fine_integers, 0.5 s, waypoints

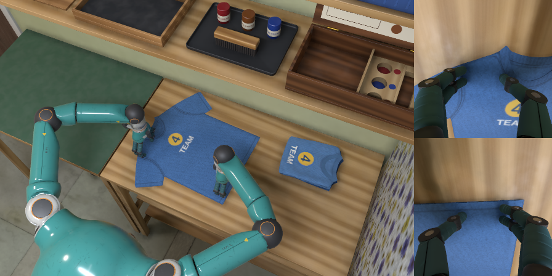R 535 -187 18, 0 0 -100, -100 0 0, 58, tips 0 -38 146, 12 37 146, -12 37 146. L 540 184 18, -1 0 -100, 100 0 -1, 58, tips 0 38 146, 12 -37 147, -12 -37 147. Base. Camera -51 -535 1506, 42 30 -86, 48 -88 -7
53518,-18686,1812,-22229,22167,-58,5817,0,-3822,14557,1151,3701,14641,-1151,3707,14642,53987,18371,1795,-22192,-22167,63,5793,0,3814,14586,1151,-3693,14672,-1152,-3684,14656,0,0,0

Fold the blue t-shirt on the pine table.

53576,-18745,1523,-22245,22178,-9,0,0,122,13296,1152,510,13848,-1152,528,13850,54008,18373,1554,-22176,-22158,77,0,0,47,13324,1151,-550,13888,-1152,-595,13869,-12,22,1
